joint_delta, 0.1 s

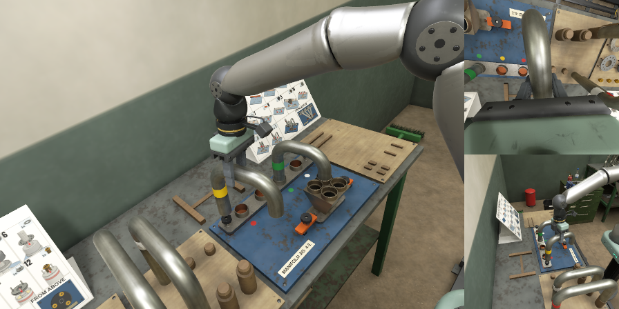R joints 7 25 16 89 2 68 -8, 570 75 231, -4 15 -99, -24 96 16, 37. Torso joints 535. Base. Camera 138 376 675, 67 -47 -58, -66 -73 -16

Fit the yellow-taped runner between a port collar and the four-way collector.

R548505495490498518414490 B500500500
